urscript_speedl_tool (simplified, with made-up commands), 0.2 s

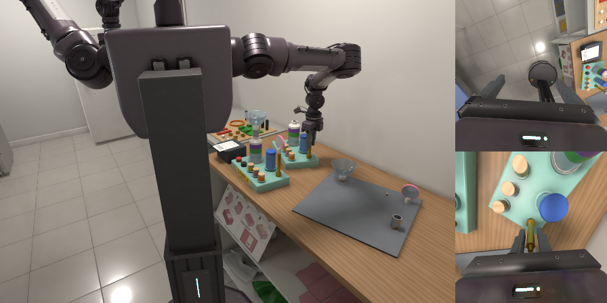R 360 549 1153, 0 100 0, 70 0 72, 24. L -451 156 1167, 0 100 0, 99 0 12, 110. Base. Camera 662, -2 44 90, 100 5 0

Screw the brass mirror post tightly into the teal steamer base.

right: speedl(in_tool([-0.002, 0.003, 0.000, 0.01, 0.00, -2.00]), a=5)
right: rq_move(199)
left: speedl(in_tool([0.000, 0.000, 0.000, 0.00, 0.00, 0.00]), a=5)
left: rq_move(0)
set_base([0.000, 0.000, 0.00])
